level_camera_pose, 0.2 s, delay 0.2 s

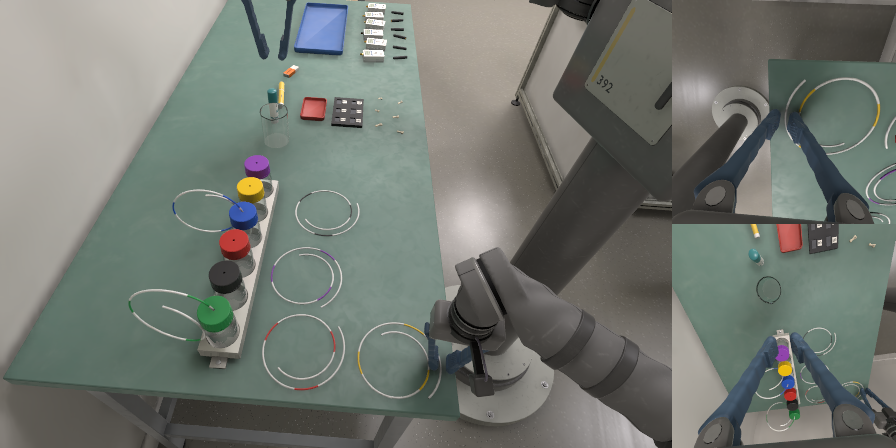R -113 397 780, 1 100 0, 100 0 -7, 20. L 209 677 259, 0 100 0, -98 0 21, 13. Camera 1490, 3 77 64, 100 -3 0
R472599445501600500600500493020 L552669315500600500402500521013

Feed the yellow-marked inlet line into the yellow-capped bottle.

R472599445500600500600500493021 L562669312500600500403500525013
